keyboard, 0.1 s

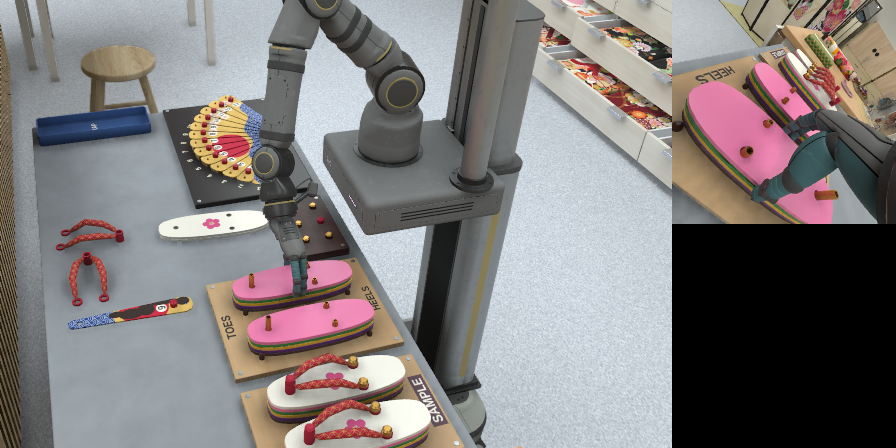R -37 944 1102, -1 100 -1, 32 0 -95, 75, tips 12 -3 104, 18 84 105, 3 85 105. Base. Camera 984, 3 60 80, 100 -5 0

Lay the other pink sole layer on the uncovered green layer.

> x3 thumb -1 -3 -1
